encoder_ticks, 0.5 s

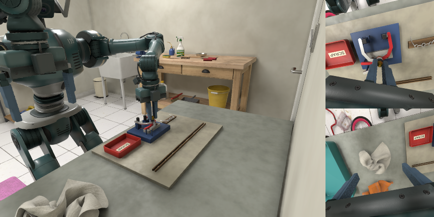R joints 116 48 -101 93 -72 98 -135, 476 -250 266, 0 0 -100, 0 100 0, 110. L joints 95 34 -103 97 -87 80 -143, 472 133 92, 0 0 -100, 43 90 0, 13. Torso joints 379. Base. Camera 922 -444 413, -53 77 -37, 83 56 -3
3368,2591,899,3105,1226,3158,508,110,3133,2431,874,3152,1060,2953,425,13,379,0,0,2048

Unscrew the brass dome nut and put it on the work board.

3369,2591,899,3105,1226,3159,509,110,3137,2432,870,3151,1064,2951,563,7,379,0,0,2048
